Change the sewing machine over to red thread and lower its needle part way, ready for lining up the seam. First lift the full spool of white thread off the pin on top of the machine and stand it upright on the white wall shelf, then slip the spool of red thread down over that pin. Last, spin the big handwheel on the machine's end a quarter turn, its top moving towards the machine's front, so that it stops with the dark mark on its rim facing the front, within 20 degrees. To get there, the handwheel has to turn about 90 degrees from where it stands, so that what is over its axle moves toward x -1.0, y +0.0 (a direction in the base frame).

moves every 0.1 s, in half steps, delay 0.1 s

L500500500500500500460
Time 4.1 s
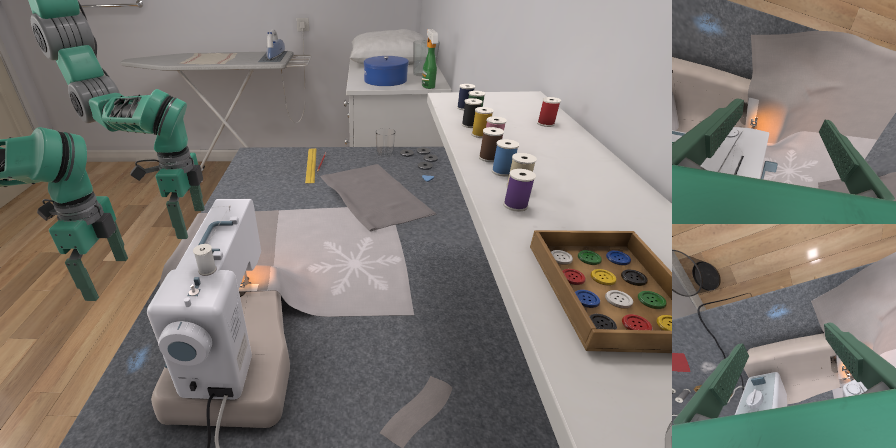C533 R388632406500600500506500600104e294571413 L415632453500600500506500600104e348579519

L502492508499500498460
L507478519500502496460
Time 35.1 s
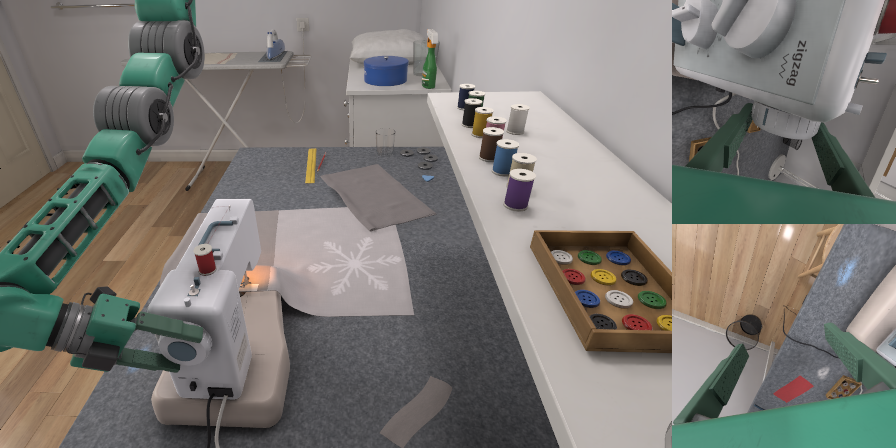C533 R359632365500600500581500558104e305572442 L444628357580556521557418497074e412561431

hold
hold
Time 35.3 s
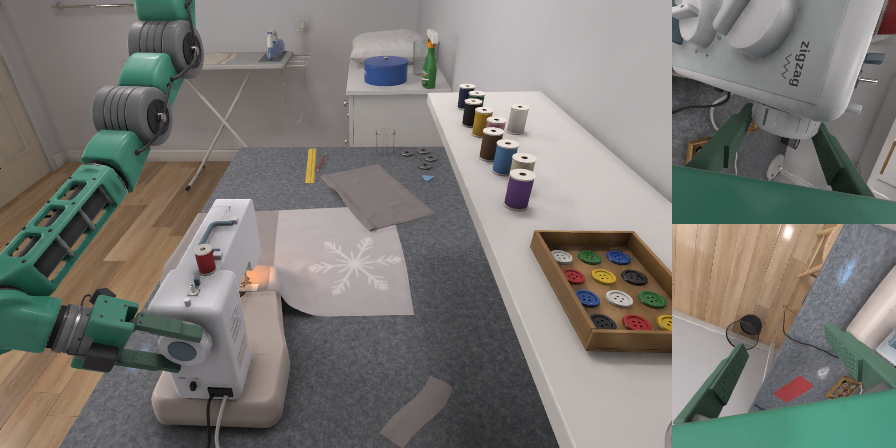C533 R359632365500600500581500558104e305572442 L444628357581555521556418497074e412561431

L498500501500500500500
hold
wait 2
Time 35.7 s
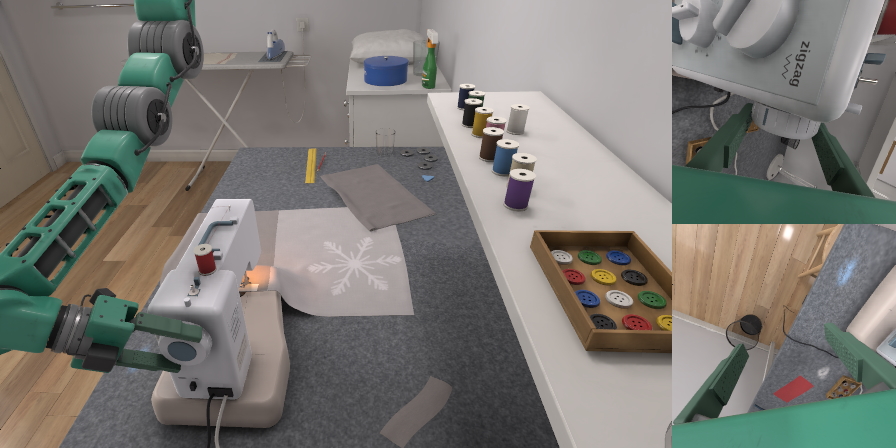C533 R359632365500600500581500558104e305572442 L444628357581555521556417497074e412561431

L500500500
hold
hold
hold
L500500500500500500523
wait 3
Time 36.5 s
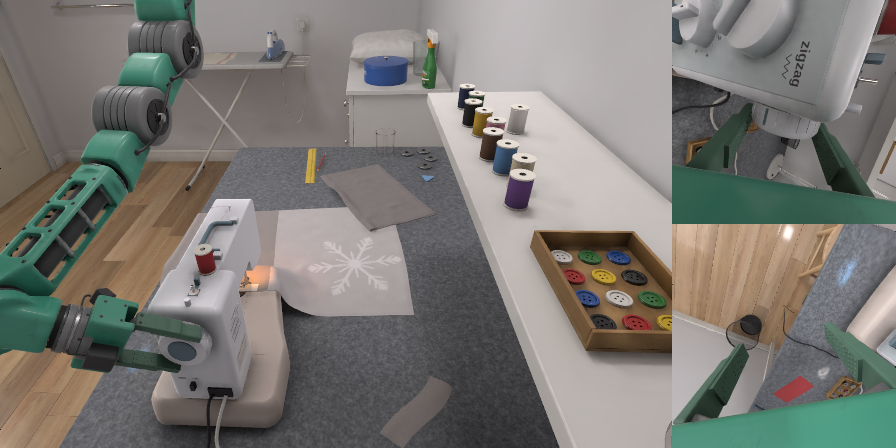C533 R359632365500600500581500558104e305572442 L444628357581555521556417497074e412561431

hold
hold
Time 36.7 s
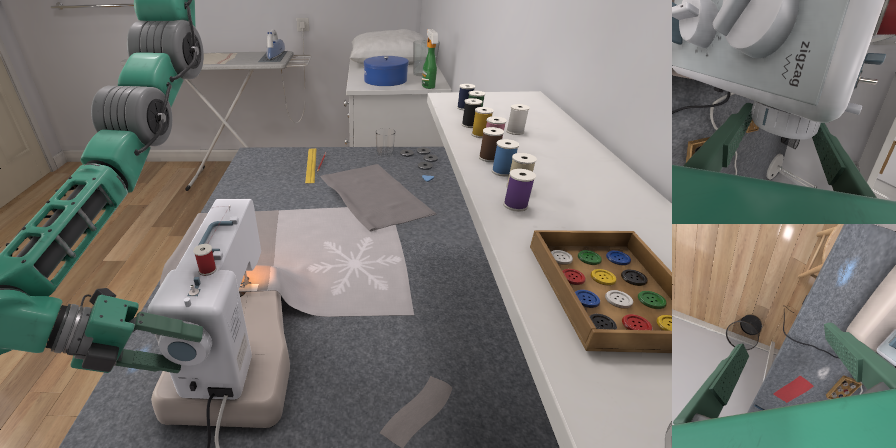C533 R359632365500600500581500558104e305572442 L444628357581555521556417497084e412561431

hold
hold
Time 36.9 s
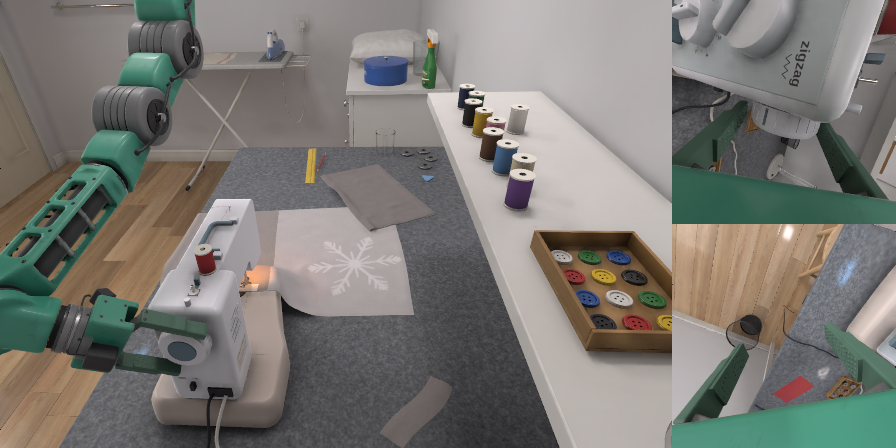C533 R359632365500600500581500558104e305572442 L444628357581555521556417497097e412561431

L497498499501500502500
L488492493501500506500
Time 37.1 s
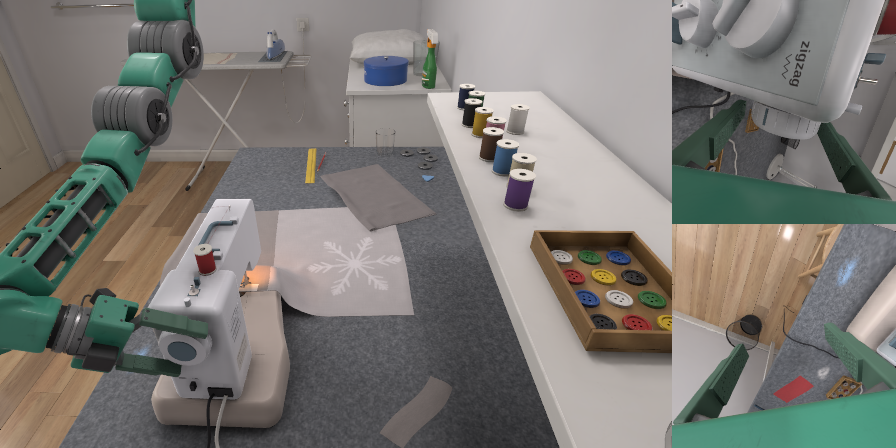C533 R359632365500600500581500558104e305572442 L444628357581555521557418497097e412561431

L479480484502500513500
L465464470502500521500
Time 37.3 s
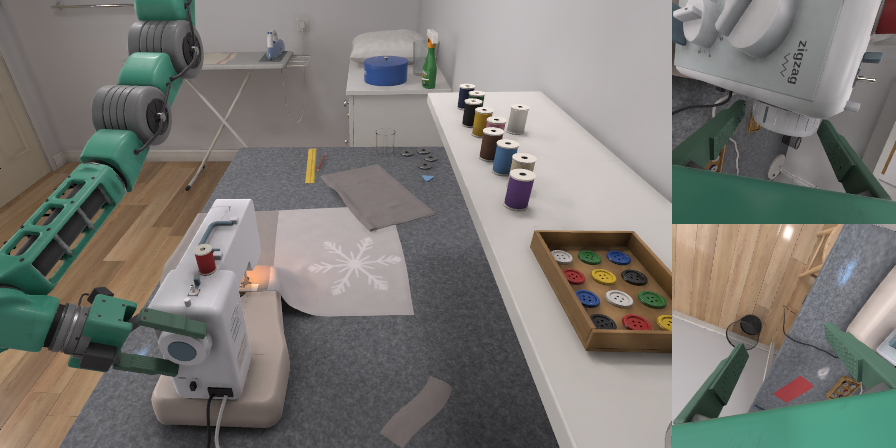C533 R359632365500600500581500558104e305572442 L442627357580556521558419496097e411561431

L456452461502498526500
L448444454502498530500
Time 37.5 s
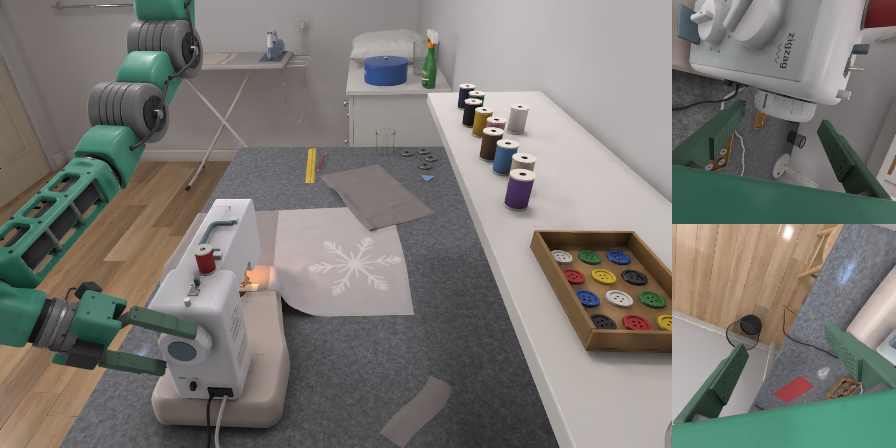C533 R359632365500600500581500558104e305572442 L439624354575562522564423496097e411559429

L450448458502500530500
L458456465502500526500
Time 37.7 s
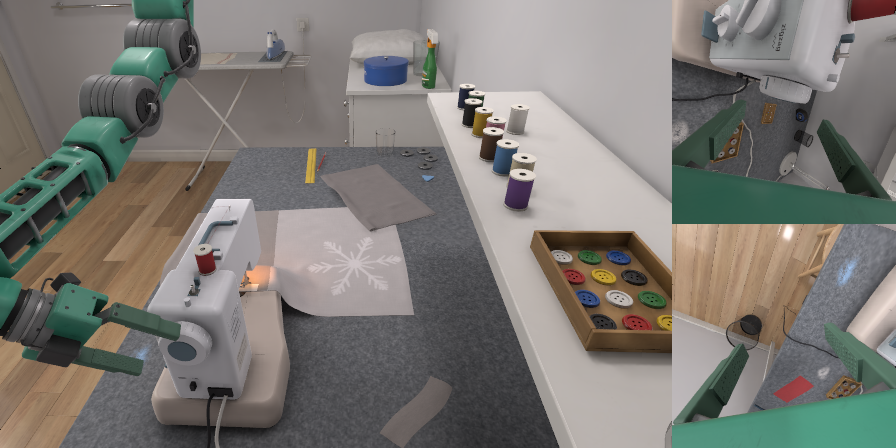C533 R359632365500600500581500558104e305572442 L434618349569569522571430496097e410555426

L473470478502500517500
L485484487
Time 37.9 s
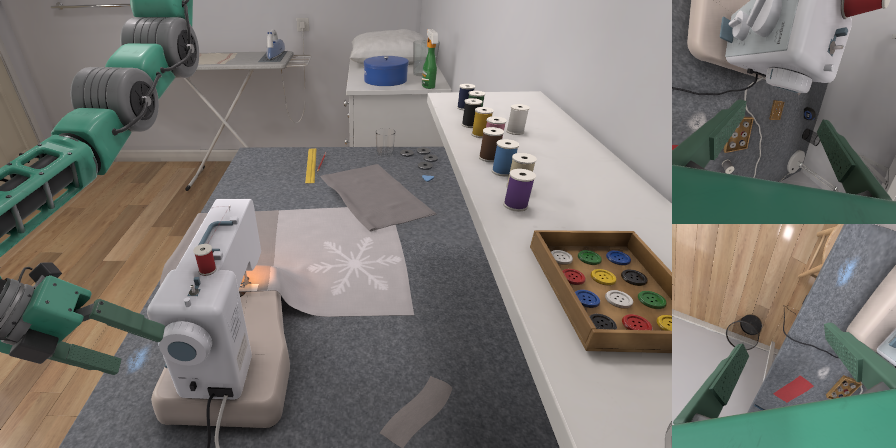C533 R359632365500600500581500558104e305572442 L430614346562575523577437495097e410550423

L496494496500500504500
hold
